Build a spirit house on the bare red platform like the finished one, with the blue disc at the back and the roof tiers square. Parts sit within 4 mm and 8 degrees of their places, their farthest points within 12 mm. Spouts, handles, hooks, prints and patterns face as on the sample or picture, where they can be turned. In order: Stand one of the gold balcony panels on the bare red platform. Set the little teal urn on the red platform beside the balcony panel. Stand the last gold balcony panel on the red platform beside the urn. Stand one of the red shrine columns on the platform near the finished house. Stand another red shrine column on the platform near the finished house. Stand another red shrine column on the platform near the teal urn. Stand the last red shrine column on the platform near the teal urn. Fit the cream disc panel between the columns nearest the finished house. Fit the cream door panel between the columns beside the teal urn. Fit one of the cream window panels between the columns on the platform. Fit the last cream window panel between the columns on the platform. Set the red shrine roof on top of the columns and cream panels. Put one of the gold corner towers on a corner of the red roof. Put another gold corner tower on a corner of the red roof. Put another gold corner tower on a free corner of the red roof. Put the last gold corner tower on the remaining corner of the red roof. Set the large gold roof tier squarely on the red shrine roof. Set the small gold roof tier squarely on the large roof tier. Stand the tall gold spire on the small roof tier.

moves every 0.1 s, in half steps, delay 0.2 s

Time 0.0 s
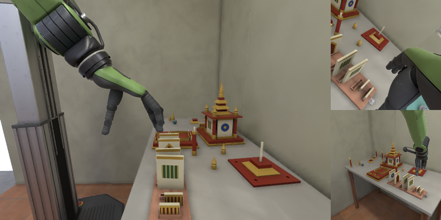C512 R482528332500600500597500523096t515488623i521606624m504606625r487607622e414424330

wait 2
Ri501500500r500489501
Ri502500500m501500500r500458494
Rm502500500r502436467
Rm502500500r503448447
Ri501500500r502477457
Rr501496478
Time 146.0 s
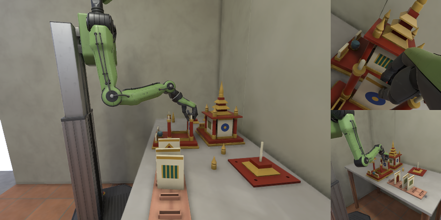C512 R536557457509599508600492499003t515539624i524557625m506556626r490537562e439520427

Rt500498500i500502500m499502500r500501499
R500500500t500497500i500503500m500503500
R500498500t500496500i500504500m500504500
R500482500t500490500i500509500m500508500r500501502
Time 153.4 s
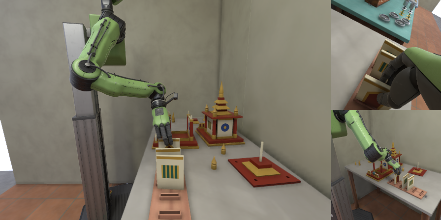C512 R504562391517598499497500400014t515532625i524562626m506561626r490540566e432495383

Rt500505499i500494499m500493499
Rt500501500i500493500m500498499
Rt501509497i499496498m500495497
Rt502518494i498494497m499493496r500500497
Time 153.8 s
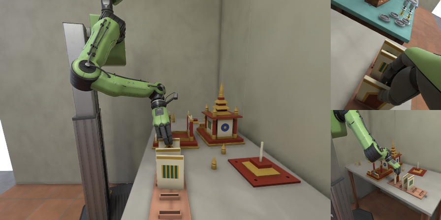C512 R504561391517598499497500400005t515535625i524555626m507555627r490540566e432495383

Rt503525490i497492495m499490495
Ri497490496r500500497
Rm499489495r500500497
Rt502522491
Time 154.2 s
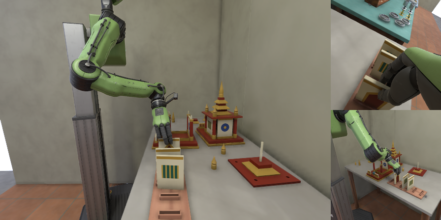C512 R504562390517598499497500400003t515537624i523555625m507555626r490540563e432495383

Rr500500497
Ri498489495r500498501
hold
hold
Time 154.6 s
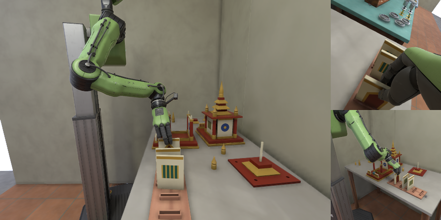C512 R504562390517598499497500400003t515537624i523555626m506555626r490540560e432495383

Rm499489494r500498502
R501500502t503522491
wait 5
R498484501497500500500
R500466503496496498500
